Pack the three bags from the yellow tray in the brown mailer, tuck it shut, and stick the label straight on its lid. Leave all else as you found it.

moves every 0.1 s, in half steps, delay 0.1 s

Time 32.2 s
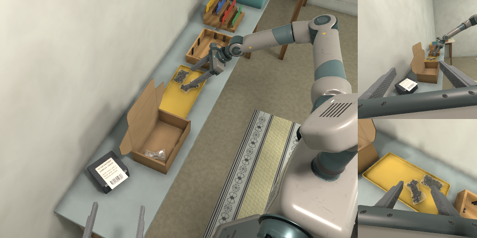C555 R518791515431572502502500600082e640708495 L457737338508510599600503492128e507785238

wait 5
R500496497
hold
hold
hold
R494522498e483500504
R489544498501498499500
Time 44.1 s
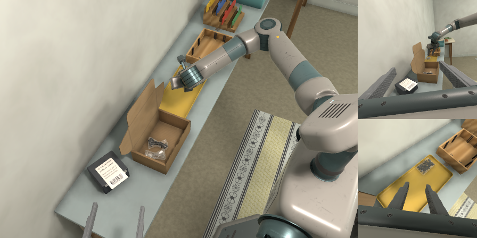C555 R505784499489581558598499520049e588711494 L457737338508510599600503492128e507785238

R512528610501550501503e475512492
R511526606503548503500
R510524600501546501503
R509520586503540500500
R508514566503530500500
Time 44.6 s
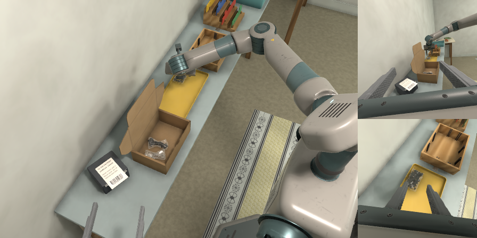C555 R507790521509580559599500485055e584714493 L457737338508510599600503492128e508785238

R505508539501518501500
R504502520501508501500
hold
hold
R501498499
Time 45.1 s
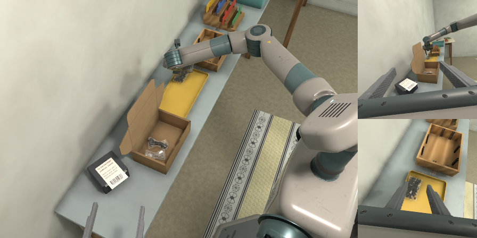C555 R508791528515580558597500475055e580715491 L457737338508510599600503492128e508785238

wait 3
R501498499
hold
hold
R495520506500502500500
R490544515500504500513
R487562521
R489564525499504501518
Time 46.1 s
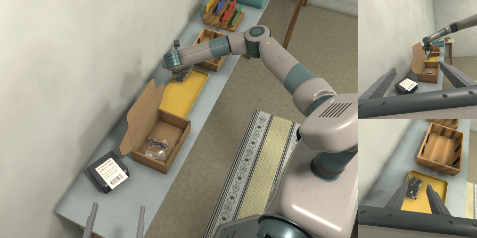C555 R507793528515580558597500475055e578717491 L457737337508510599600503492128e508785238

R494558519
R501548514
R502530507501500501500
hold
hold
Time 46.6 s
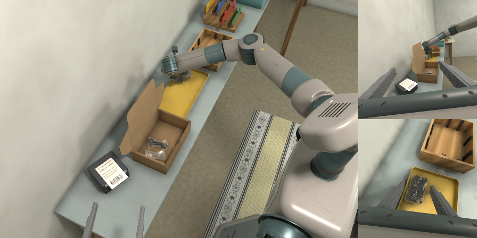C555 R506806533517580557596500472074e575723488 L457737338508510599600503492128e508785238

hold
R501500499500500500460
R503498500500500500460
R503498500500500500460
hold
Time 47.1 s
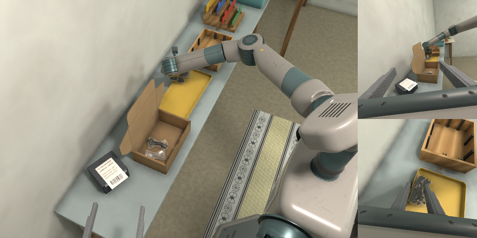C555 R505806533517580558596500472035e575724488 L457737337508510599600503492128e508785238

hold
hold
hold
hold
hold
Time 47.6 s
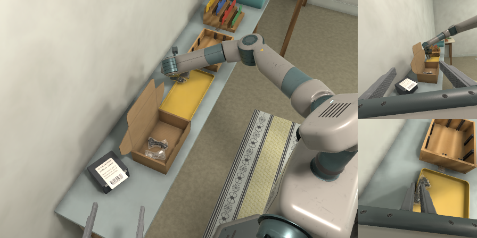C555 R505806533517580558596500472015e575724488 L457737337508510599600503492128e508785238

hold
hold
hold
R503498500500500500497
R503496500
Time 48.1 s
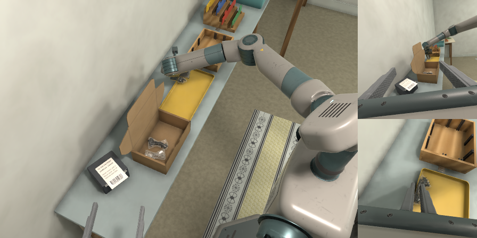C555 R505806533517580558596500472015e575724488 L457737338508510599600503492128e508785238

R503494500500500500497
R501490499
R500468494500500500497
R498444487
R497420479500496500500e509456511
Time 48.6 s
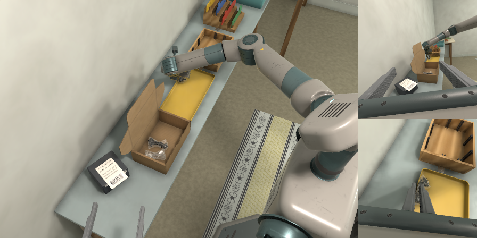C555 R506805533517580557596500472011e575723488 L457737338508510599600503492128e508785238

R498408466500492500500
R502410446500480500497
R507420426500468500500
R510436410499458499500
R514448403499454499500
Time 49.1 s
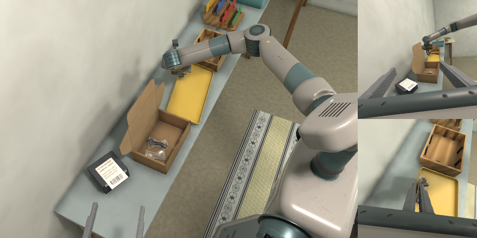C555 R505789525511580559598500481009e580714492 L457737338508510599600503492128e508785238

R514458400499452499500
R511462400499452499500
R508466400499452499500e536480511
R504470402499450499497e526478507
R498476405499450499500
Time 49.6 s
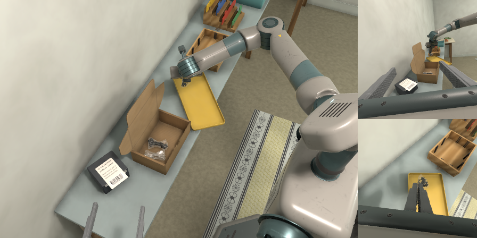C555 R507779505492580559599500514005e591709495 L457737338508510599600503492128e508785238

R492480407499450499500
R486488410499452499500
R481492413499452499500
R474496415497452500500
R469500417497450500500e491494498
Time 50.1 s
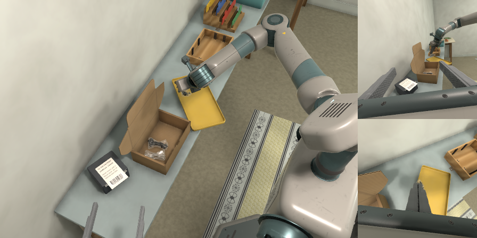C555 R505776486473581553588499547001e594707496 L457737338508510599600503492128e508785238

R468504418497450500500
R467506417499450499500
R467504417499452499500
R467506417499452499500
R468506418497450500500
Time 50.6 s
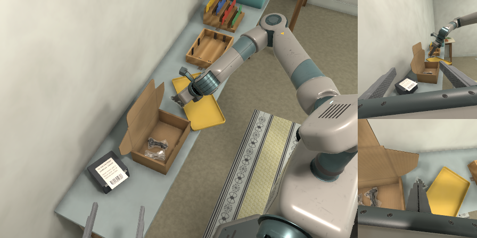C555 R498777470457581539567499574001e592706496 L457737338508510599600503492128e507786238

R468506418499450501500e483498495
R470504420499452501507
R470502422499454501500
R476502433497460500500
R481502449497470500500
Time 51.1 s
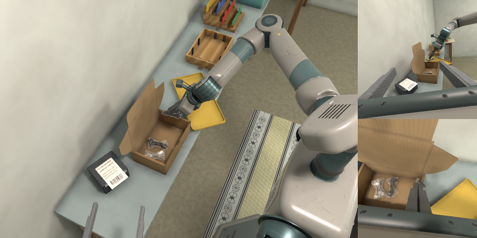C555 R491778453447582522538499593002e588707495 L457737338508510599600503492128e507786238

R490502469500480500500
R496500483500490500500
hold
hold
hold
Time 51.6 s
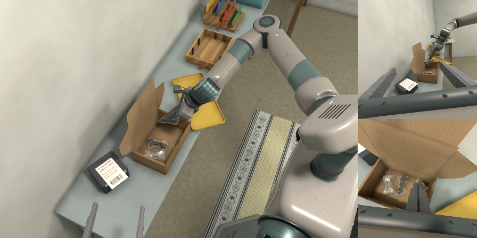C555 R489779446444582514524500597001e587707494 L457737337508510599600503492128e507786238

hold
hold
hold
R503498500500500500490
hold
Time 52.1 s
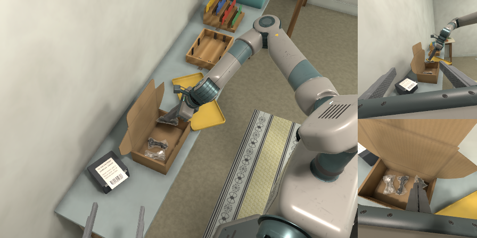C555 R489779446444582514524500597001e587707494 L457737337508510599600503492128e507786238

hold
hold
hold
hold
hold
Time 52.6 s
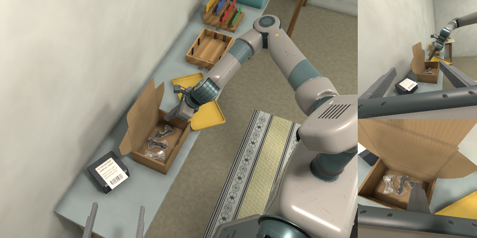C555 R489779446444582514524500597000e587707494 L457737337508510599600503492128e507786238

hold
hold
hold
hold
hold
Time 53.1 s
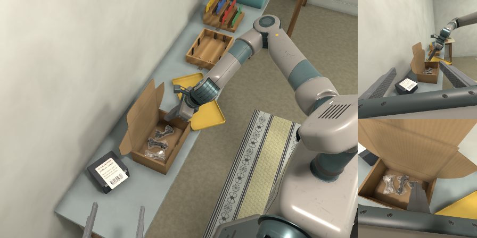C555 R489779446444582514524500597000e587707494 L457737337508510599600503492128e507786238

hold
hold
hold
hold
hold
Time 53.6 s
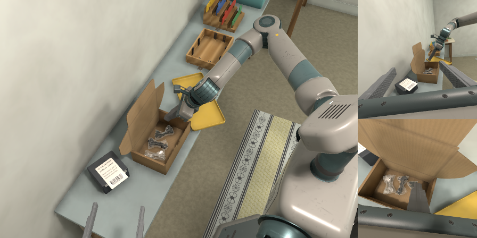C555 R489779446444582514524500597000e587707494 L457737337508510599600503492128e507786238

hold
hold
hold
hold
R497524500
R494540500
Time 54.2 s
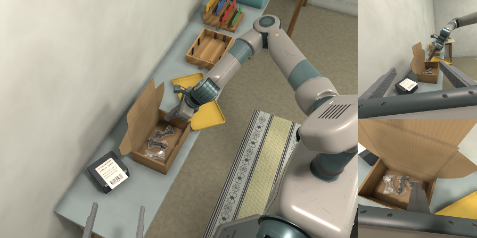C555 R489779446444582514524500597000e587707494 L457737337508510599600503492128e507786238

R496538499500502500500e490522496
Re490506496
hold
hold
hold
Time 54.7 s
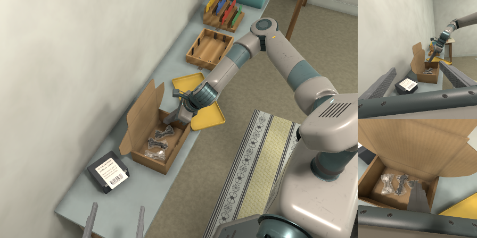C555 R488784446444582514525500597000e585710494 L457737337508510599600503492128e508785238

R524490497500496500500
R549484496500492503510
R584480499500484506508
R606482503501476508511e633496524
R623490512499470510500e670490522
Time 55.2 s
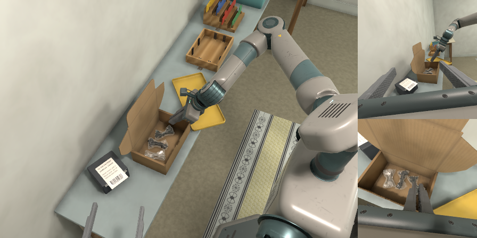C555 R496782446442581512520500598007e592709495 L457737337508510599600503492128e508785238

R627500519498464511507
R628508525498462511500
R628514528499460513506
R624524532499462513500
R621534532499464513503
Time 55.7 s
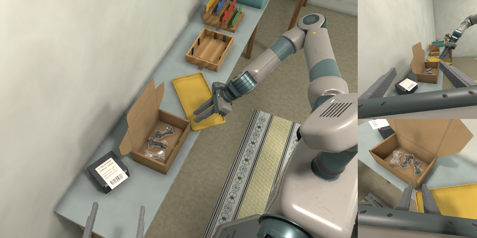C555 R522783450435576496494501600027e630708497 L457737338508510599600503492128e508785238

R611544534499468510500
R598550534499470510500
R580548531499476507500
R564540527500482506500
R544526517502488504500
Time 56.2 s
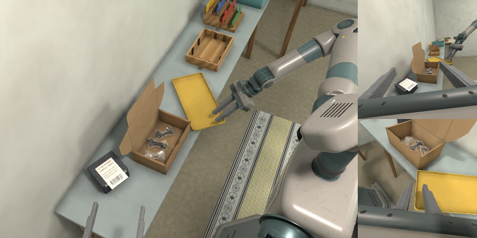C555 R542793457433571481473501596030e661707488 L457737338508510599600503492128e507785238

hold
hold
hold
hold
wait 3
R500498497
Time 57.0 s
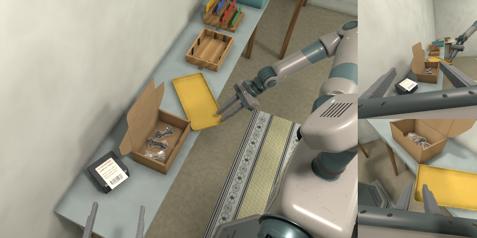C555 R547795459433571479469500595030e665707486 L457737338508510599600503492128e507785239

hold
R500498497
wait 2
R496516496
R491532495
R487546494499502499500
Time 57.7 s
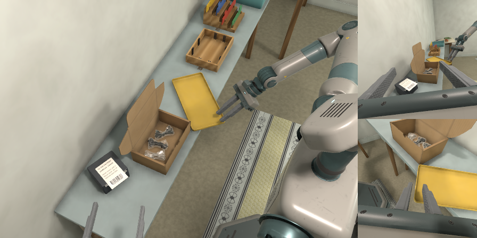C555 R546795459433571479469500595030e665707486 L457737338508510599600503492128e507785238

R488546495499502499495
R491542495
R496536496
R498522496
hold
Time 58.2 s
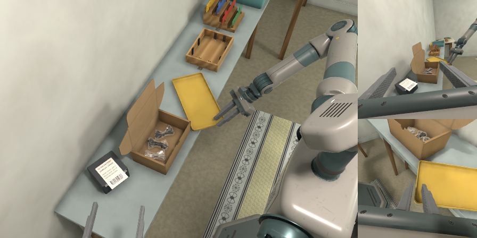C555 R544805458433571479470501595025e657709489 L457737338508510599600503492128e507785238

hold
hold
hold
R500498500500500500495
hold
R501498499500500500495
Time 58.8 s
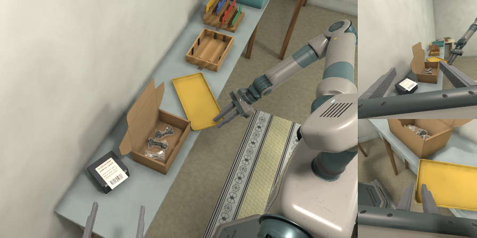C555 R544806458433571479470501595020e656710490 L457737338508510599600503492128e507785238

hold
R501498499501500501496
hold
R501498499500500500497
hold
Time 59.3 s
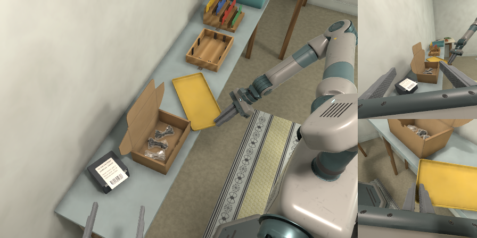C555 R544806458433571479470500595011e656710490 L457737338508510599600503492128e507785238

R501498499500500500497
hold
hold
hold
R490500499500508500500
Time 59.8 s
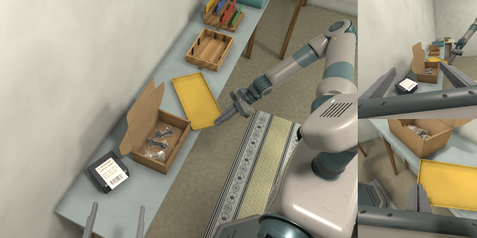C555 R544806458433571479470500595003e656710490 L457737338508510599600503492128e507785238

R477500501500516500505
R465500504500524500500
R455500506500530500500
R448500507500532500500
R444500509499532501500
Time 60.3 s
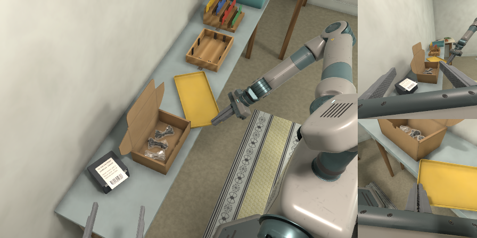C555 R539806458431571486481500598003e653712491 L457737338508510599600503492128e507785238

R444500509500530503500e456550507
R444500509499528501500e460560502
R444500509499526501500e463564499
R443500511499526501500e459564498
R444498512500526500500e453560499
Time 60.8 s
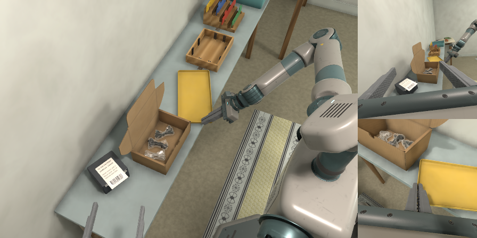C555 R528806461430571501502500600003e645722492 L457737338508510599600503492128e507785238

R444498512501526501500
R444498512500524500500
R444498512501524501500
R446498513499522501500
R446498513500522503500
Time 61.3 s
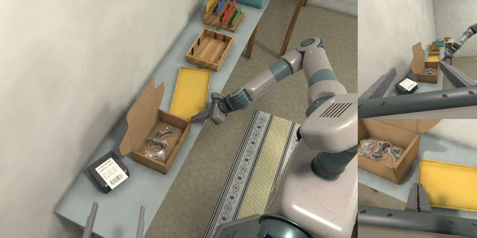C555 R516806463431571514520500598003e634733492 L457737338508510599600503492128e507785238

R446498513501520501500
R447498512501520501500
R448498513500520500500
R451498513500518500500
R455498511500516500500e444520493
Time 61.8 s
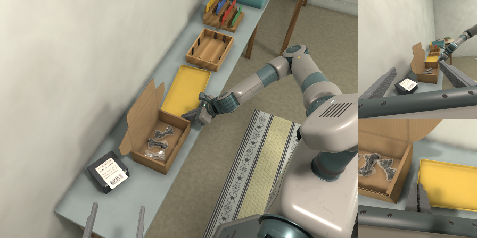C555 R505806466434571524535500594003e622741491 L457737338508510599600503492128e507785238

R462498509501514501500e454518494
R475498507e469510496
hold
hold
hold
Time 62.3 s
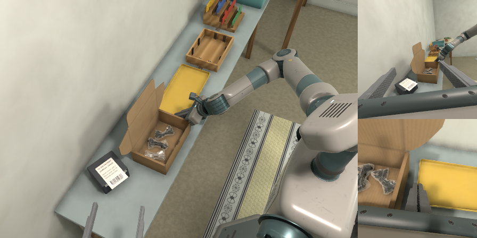C555 R498806468437571530543500590003e613744490 L457737338508510599600503492128e508785238

hold
hold
hold
R501498501
hold
hold
R501498501500500500511
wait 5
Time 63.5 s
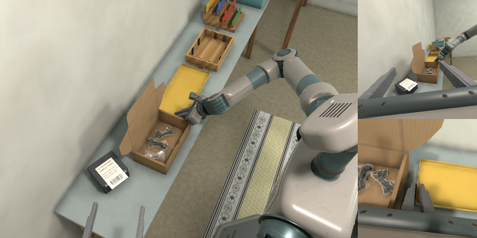C555 R497806469436571530543500590014e613744490 L457737338508510599600503492128e508785238

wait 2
R504490498
R508472497
R513448498
R514426502
R515408510499500501505
R514394520e517440520
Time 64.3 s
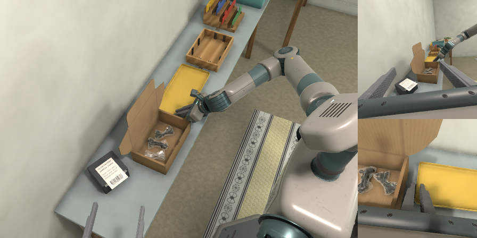C555 R499800469436571530543500590014e615741491 L457737338508510599600503492128e508785238

R513394528500500500511e517438520
R512408526e514444518
R510434519e511460512
R505460510
hold
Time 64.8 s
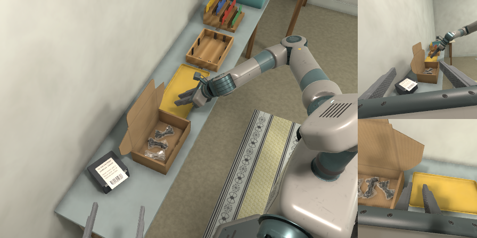C555 R501781473436571530543500590030e618730494 L457737338508510599600503492128e507785238

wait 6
R503498497
hold
hold
hold
hold
L500498500
L496498502500498506500
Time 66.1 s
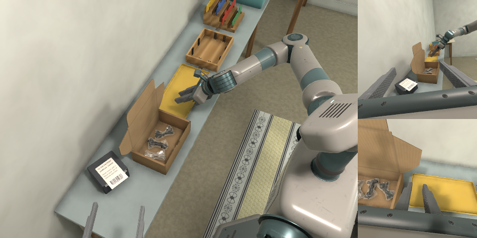C555 R501779474436571530543500590030e618729495 L457737338508510599600503492128e507785238

L490498505501496508500e497496500
L484498509501494517500e496494499
L477498514501492523500e491492498
L467496519500488530500e489492498
L459496522499486537500e486492498
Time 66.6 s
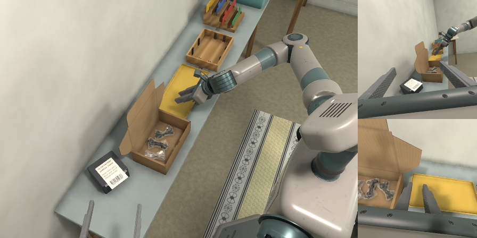C555 R501779474436571530543500590030e619729495 L454737339504510599599512495128e507785238

L453494526500484545500e484488497
L448492526500482551500e484488497
L444488528499480558500e483486495
L441486528497478567500e480484496
L438482528496478574500e478482494
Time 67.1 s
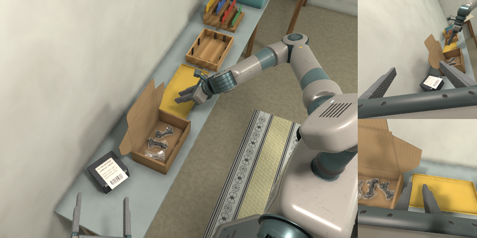C555 R501779474436571530543500590030e618729495 L443736345488509599589545506128e504783237

L436476527492476581500e478480494
L439470526491476588500e478480494
L443462525489474594500e477478493
L450456523488474601500e477478493
L459448522485474607500e475476492
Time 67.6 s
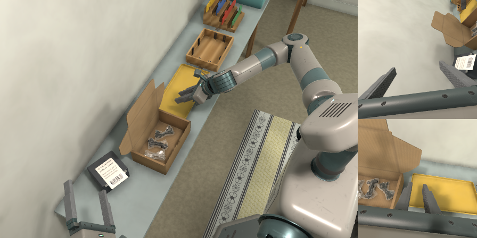C555 R501779474436571530543500590030e619729495 L430731351468501595546588514128e500778236

L469444520483472613500e475476492
L481440518480472619500e477474490
L494436516478470625500e478474489
L509432514475470630500
L523436513471468635500
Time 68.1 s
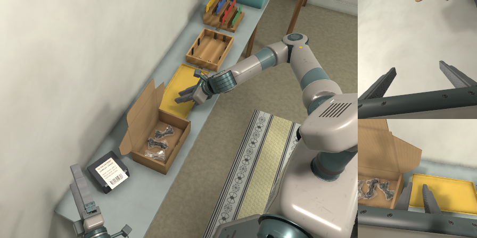C555 R501779474436571530543500590030e619729495 L424719355457481588464593502128e495773233

L535442509469466638500
L542452507467466637500
L550462507466466635500
L557472508466466632500
L569484510467468631500
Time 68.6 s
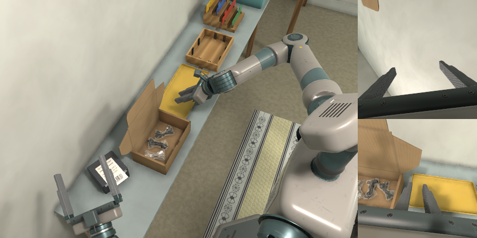C555 R501779474436571530543500590030e619729495 L431709357465462585407521471128e491767230

L577494515468472629500
L586508517470478628500
L592520520471482626500
L595534517474486623500
L595546517476490620500
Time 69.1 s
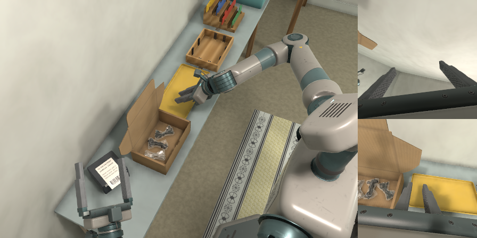C555 R501779474436571530543500590030e619729495 L448710361487458590436434460128e490761225

L594556514477494616500
L590566510480498610500
L585572506481502603500
L578578502483504597500
L571580499483506592500
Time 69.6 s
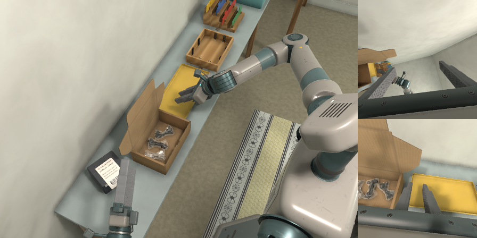C555 R501779474436571530543500590030e619729495 L464721363510470595500405470128e489755222

L562580496485510583500
L553578491486512576500
L545574489489512567500
L539568486489512560500
L533562487492512552500
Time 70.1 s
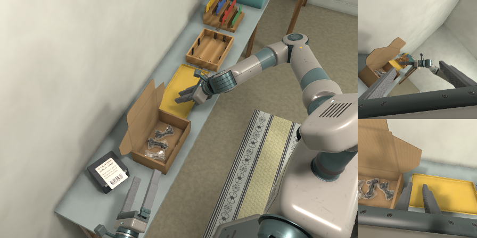C555 R501779474436571530543500590030e619729495 L477738362528493596556420477128e488751219

L528552487491510543500
L521542489494510534500
L515532489496508526500
L509522492497506516500
L507512495498502509500
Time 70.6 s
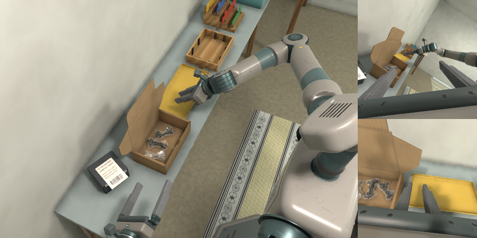C555 R501779474436571530543500590030e619729495 L482748360535506593574437476128e488749218

hold
hold
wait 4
L504496498
hold
hold
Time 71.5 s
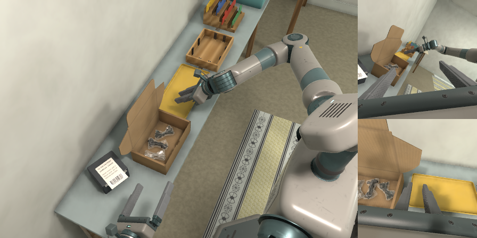C555 R501779474436571530543500590030e619729495 L482749360535508593575439476128e488749217

L501498499
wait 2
R500492497501492496500 L498500509495504506500
R500482494504484490500 L494500519488508511496
R499470492506474484500 L488502532478512518500
R499462489509466478500 L483504541472514523490
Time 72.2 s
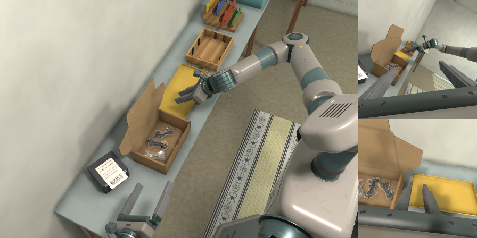C555 R501778473437572528540499592030e618728495 L482749361537511592576440476127e486748219

R499458486510460474500 L479506545468516527500
R499454486508458473500 L476504545466516529492
R500454484508458473500 L476504545465516530500
R502454486508458473500 L474504544465516530493
R502454486510458471500 L476504545465518530500
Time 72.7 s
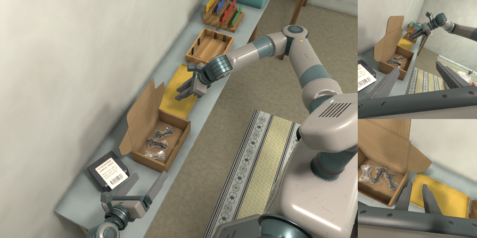C555 R501771471443580519517489598030e615720497 L478750369542533584583448479109e471741233

R501454487510458471500 L473504546465518530492
R501454487510458471500 L473504546465518530500
R501454487510458474500 L472504544465516530492
R499456489510458474500e446460498 L473502543466516529500e449444615
R498458490510458474500 L473502543466516529493
